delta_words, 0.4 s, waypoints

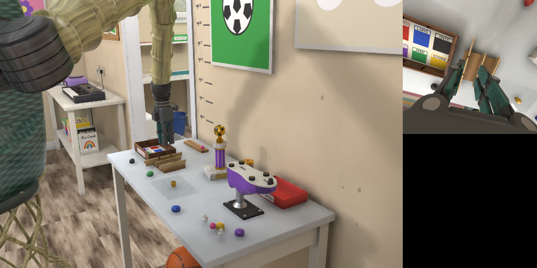R -168 473 1480, 3 100 0, 53 -1 -85, 30. Base. Camera 1344, -1 29 96, 100 3 0

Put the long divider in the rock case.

R left 12 down 31 away 15 cw 1 tipleft 1 B500500500
